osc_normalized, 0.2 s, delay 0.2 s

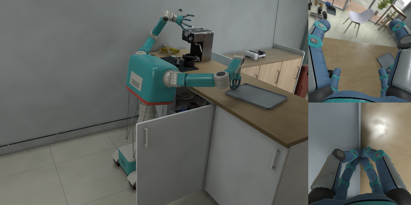R 491 -420 869, -1 0 -100, 53 85 0, 1, tips 0 -7 123, 7 0 123, 0 8 122, -8 0 122. L 488 164 1247, 84 -48 -24, 10 -31 95, 120, tips 0 67 123, 66 0 123, 0 -66 123, -67 0 123. Base. Camera -956 -1723 1618, 46 78 -43, 87 -50 3

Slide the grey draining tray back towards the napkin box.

[0.064, -0.159, -0.001, 0.000, 0.000, 0.000, 1.00, 0.000, 0.000, 0.000, 0.000, -0.006, 0.000, 0.000, 0.000, 0.000, 0.000, -0.006, 0.000, 0.000, 0.000, 0.000, 0.000, 0.000, 0.000, -0.90, 0.000, 0.000, 0.000, 0.000, 0.000, 0.000, 0.000, 0.000, 0.000, 0.000, 0.000, 0.000, 0.000, 0.000, 0.000]
